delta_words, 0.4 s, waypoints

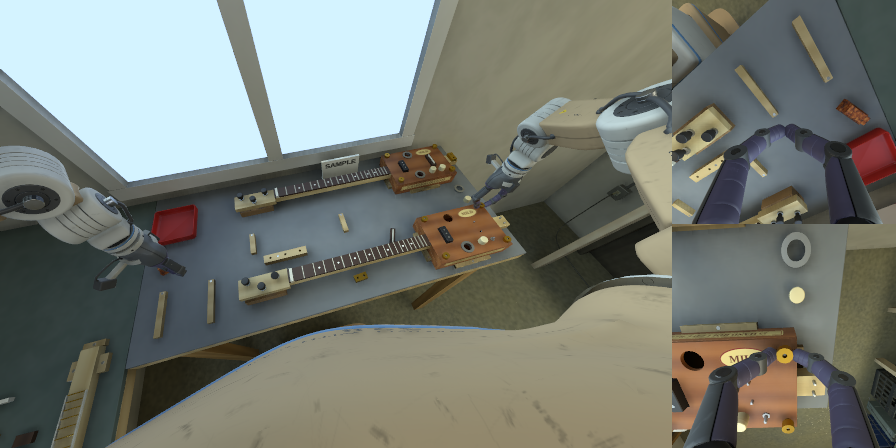R 473 577 443, 0 100 -1, 98 0 18, 16, tips 0 -16 146, 0 17 146. L -387 518 195, 0 100 0, -96 0 29, 0, tips 0 8 145, 0 -5 146. Base. Head -14 57. Camera 644, 0 84 54, 100 0 0

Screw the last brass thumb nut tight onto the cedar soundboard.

R right 1 cw 4 close 16t500514495i500481492 L right 0 tipaway 0t500498499i500504499 B500500500 E500500
